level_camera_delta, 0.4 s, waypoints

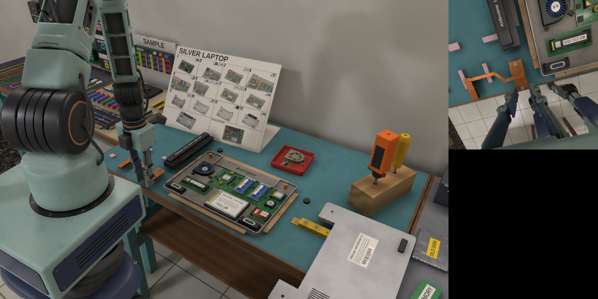R -249 670 841, 0 100 0, 81 0 -58, 29. Base. Camera 709, -1 56 83, 100 2 0

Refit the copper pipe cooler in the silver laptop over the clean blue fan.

R520450500500500500473 B500500500
